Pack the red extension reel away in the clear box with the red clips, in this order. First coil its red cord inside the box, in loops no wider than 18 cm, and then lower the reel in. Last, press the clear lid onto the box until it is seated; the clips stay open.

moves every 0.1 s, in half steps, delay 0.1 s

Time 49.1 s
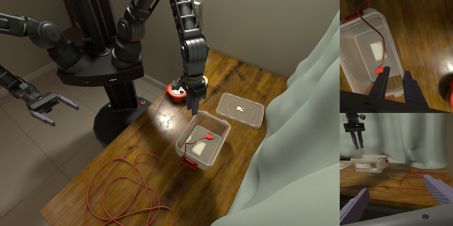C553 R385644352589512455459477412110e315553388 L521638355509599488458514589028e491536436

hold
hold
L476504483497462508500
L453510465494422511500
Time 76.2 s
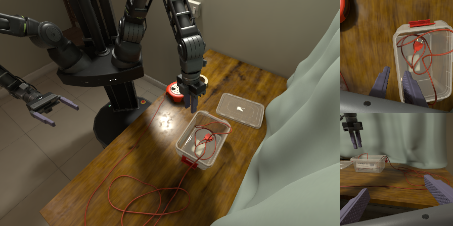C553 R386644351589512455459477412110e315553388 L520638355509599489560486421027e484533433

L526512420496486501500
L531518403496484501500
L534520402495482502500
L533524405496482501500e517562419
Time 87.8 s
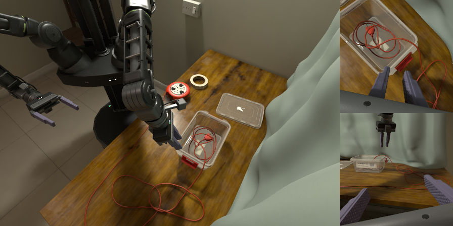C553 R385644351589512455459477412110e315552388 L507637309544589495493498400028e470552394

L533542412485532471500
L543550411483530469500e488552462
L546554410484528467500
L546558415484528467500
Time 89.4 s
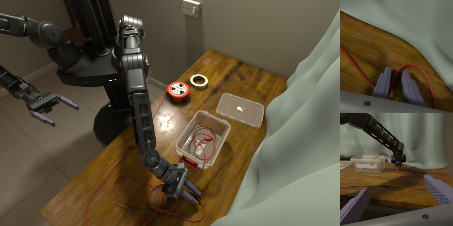C553 R385644352589512455459477412110e315552388 L526680276568563463457493410017e465597375

hold
hold
hold
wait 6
L498468499
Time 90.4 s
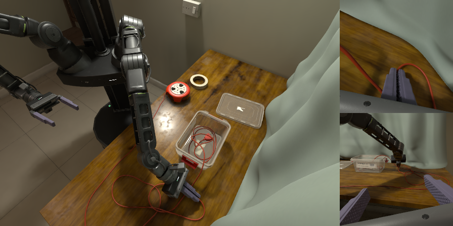C553 R385644352589512455459477412110e315553388 L526680276568563463457493410004e465597375

L494440498
L487428502
L478432507502498501500
L463430515505492504500
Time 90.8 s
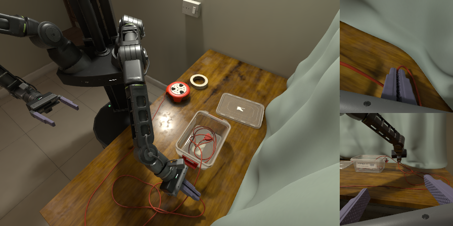C553 R385644352589512455459477412110e315553388 L523666276568563463457493410004e464586376

L452428523509488505500
L443430529511488506500
L438434533511488506500
L434448537508486507500e484466509
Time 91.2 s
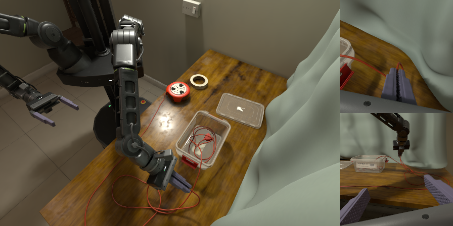C553 R385644352589512455459477412110e315553388 L513653280568568471464497407004e461577378

L433462540508484507500
L431480548506482506500
L426494555504478506500
L425508559502476505500
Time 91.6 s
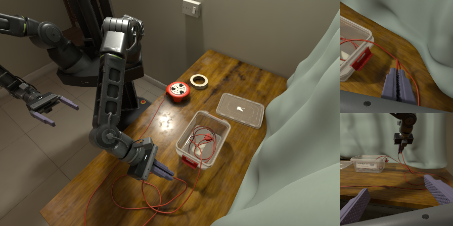C553 R385644352589512455459477412110e315553388 L495646291567572484477499403004e454567381

L425520559501476504500
L429530558501476503500
L436540556503478503500
L444552553502480505500
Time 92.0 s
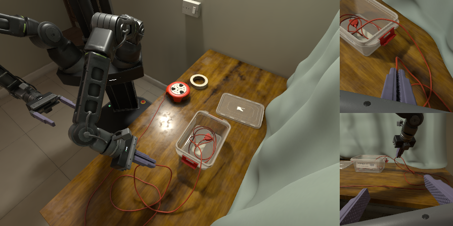C553 R385644352589512455459477412110e315553388 L481651301567574494492500400004e448566382

L452562547501482504500
L459572545499484504500
L460578543499484504500
L462580542501484503500
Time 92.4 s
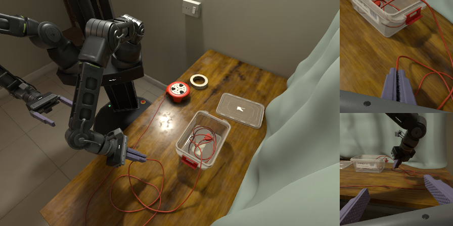C553 R385644351589512455459477412110e315553388 L471666311565576503505500400004e443570380

L465574539501486503535
L479544524499492502500
L494514511499496502500
L501500503
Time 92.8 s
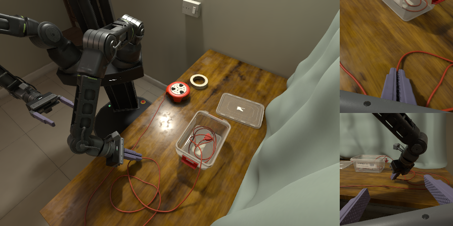C553 R385644351589512455459477412110e315553388 L465678317564576509514500401005e439577378

hold
hold
hold
hold
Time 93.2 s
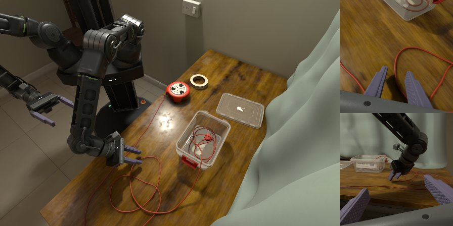C553 R385644352589512455459477412110e315553388 L465678317564576509514500401039e439577378

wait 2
L499492502
L494458500
L489422501e483454519
L491412501e477450524
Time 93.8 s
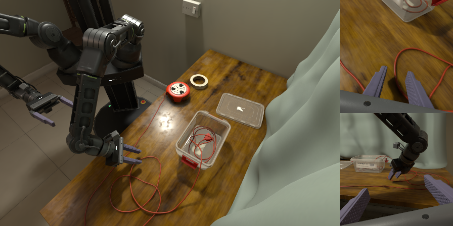C553 R385644351589512455459477412110e315553388 L464675317564576509514500401039e439575379

L495418502499500504489e488452523
L508430507490494516500
L519440511479488531500
L531450515474486540500
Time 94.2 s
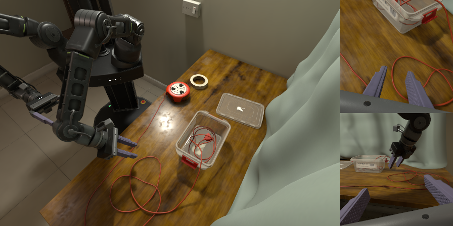C553 R385644351589512456459477412110e315553388 L463657318560580507516497401039e438562385

L536456517472484543500
L540460518474482546500
L538462518475482547500
L538460518479482548500
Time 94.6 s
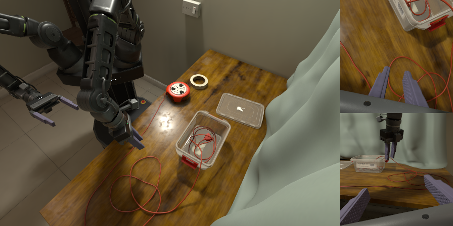C553 R385644352589512456459477412110e315553388 L471647321532595494530485406028e457543399

L536462517482484545500
L522474510488490528500
L507490505
hold
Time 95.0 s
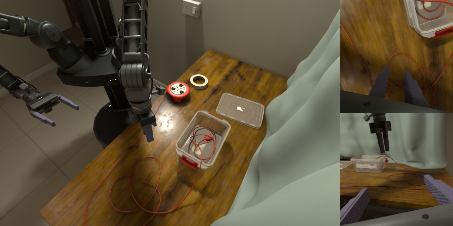C553 R386644352589512456459477412110e315553388 L478640324504598483545483412028e472537412

hold
hold
hold
L528506463496490501506
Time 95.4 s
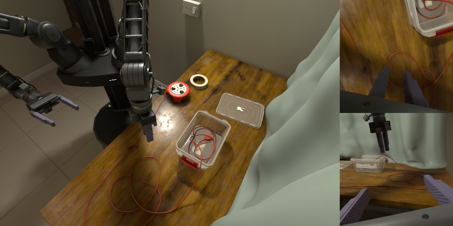C553 R385644352589512455459477412110e315553388 L477640324504599483545483412028e472537412

L555514422491478501500
L566520408491474501500
L566518408491474501500
L563518410491474501500
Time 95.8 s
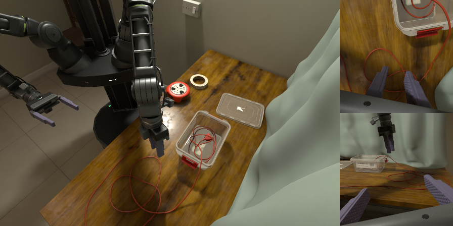C553 R385644351589512455459477412110e315553388 L490644305506598479560480423034e473548398

L560522413489476502500
L554538417482480502500
L548554423474486502500
L541574430468492500500
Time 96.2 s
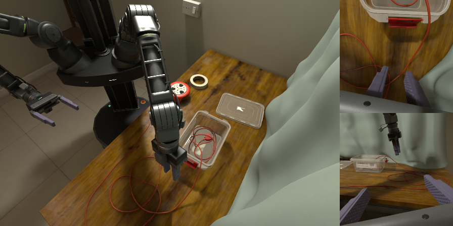C553 R385644351589512455459477412110e315552388 L501651289508596471571475434034e474562388

L536590434466496499500
L530592445470498500500
L530582457477500500500
L524568474485500499500
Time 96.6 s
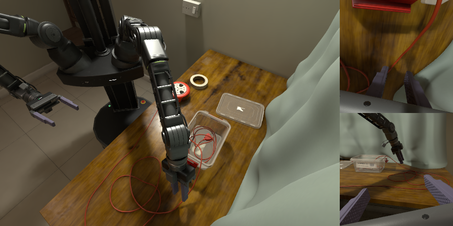C553 R385644352589512455459477412110e315552388 L509671274508587451573461443034e480580383

L518552485492500499466
L509526493
L503508499
hold
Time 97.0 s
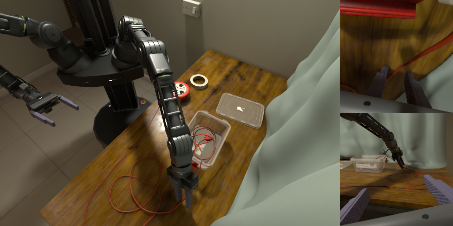C553 R385644352589512455459477412110e315552388 L512679272509585448573459445028e482588382

hold
hold
hold
hold
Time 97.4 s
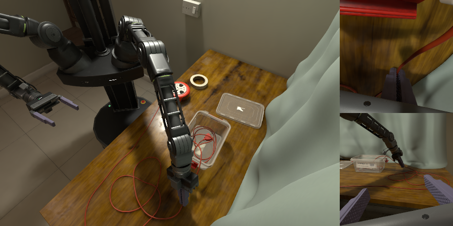C553 R385644352589512455459477412110e315553388 L512679272508585448573459445004e482588382

hold
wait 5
L501454515505498498500
L505412527508498494500
L508392532510498495500
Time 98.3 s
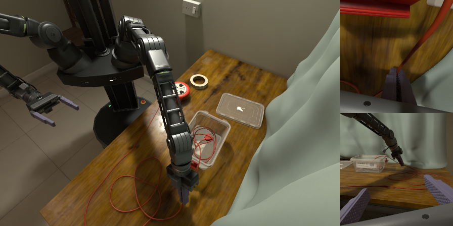C553 R386644351589512455459477412110e315553388 L512672274510586450572459445004e481584382

L507398534512498496500
L511398536511498493500e494440523
L513400541511498493500
L517406548510500495500
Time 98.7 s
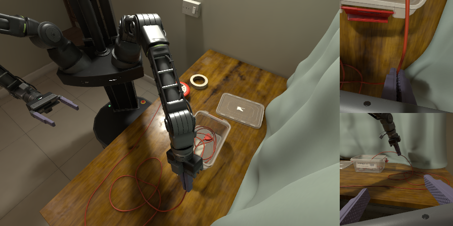C553 R385644351589512455459477412110e315553388 L514651281514589456571460443004e479568387

L523412557508504494500
L529416563506506494500
L533420569506506494500
L535422571506508494500
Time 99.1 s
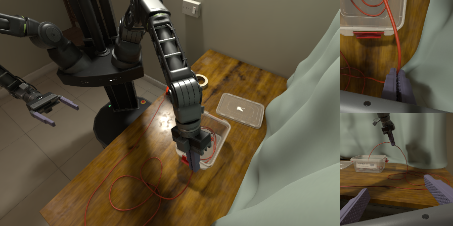C553 R385644352589512456459477412110e315553388 L521630295518590461567460438004e480551399

L535426569506508494500
L541438565508508494500
L548454557508506494500
L562484542510506497500
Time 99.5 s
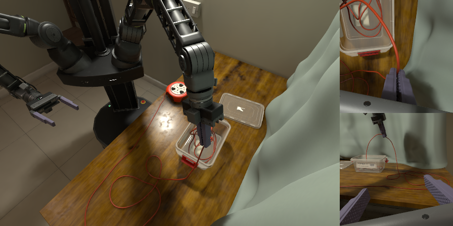C553 R385644352589512455459477412110e315553388 L528618307519591464562460433004e481544408

L572514529511506498500
L579538521511504498500
L581550524511504498500
L572556537511510498500
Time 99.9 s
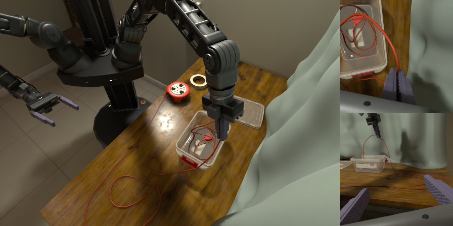C553 R386644351589512455459477412110e315553388 L546624314519594472559466427004e489552405

L562558553513514498500
L550556568515514499500
L538558579516516501500
L517552584516524501500
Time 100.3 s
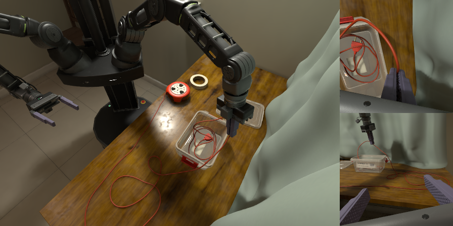C553 R386644352589512455459477412110e315553388 L557636325517596479551473418004e494555405

L496544585516530501500
L473540579514530503500
L452546570515528505500
L439556549514520509500
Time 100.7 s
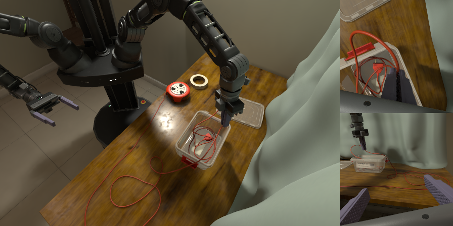C553 R386644352589512455459477412110e315553388 L555647343512598487532483407004e496551413

L433566528513508511500
L438580514514488513500
L444586504514466515500
L448586484509450511500
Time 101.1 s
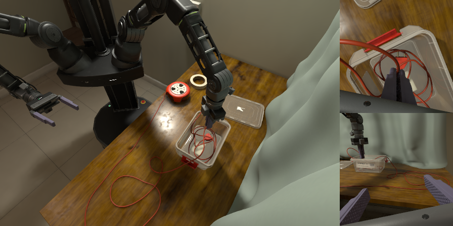C553 R386644351589512455459477412110e315553388 L540665348502600499539498408004e496554408

L455576472503444503540e495542454
L476544477500464500540
L500512487498488499540
L513498492498498499540
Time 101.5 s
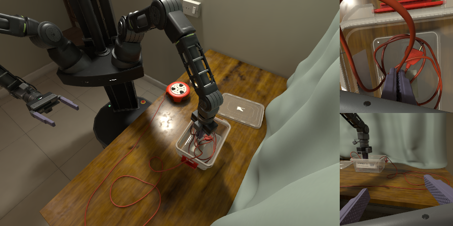C553 R386644351589512455459477412110e315552388 L534676343500600501562501421004e495561402

L515498493498500499540
L510498495498502499537
L503490499
L499458502500500500500
